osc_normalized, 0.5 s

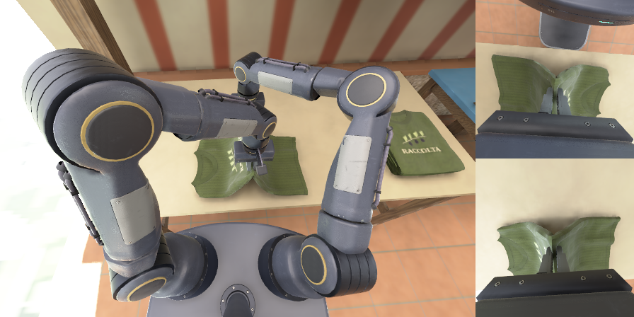R 544 -30 177, 0 0 -100, 7 -100 0, 7. L 343 -44 178, 0 0 -100, -7 100 0, 8. Base. Camera 41 0 732, 52 0 -86, 1 -100 0

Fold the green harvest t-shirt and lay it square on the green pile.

[0.001, 0.004, 0.043, 0.000, 0.000, 0.000, 0.92, -0.004, 0.002, 0.042, 0.000, 0.000, 0.000, 0.90, 0.000, 0.000, 0.000]
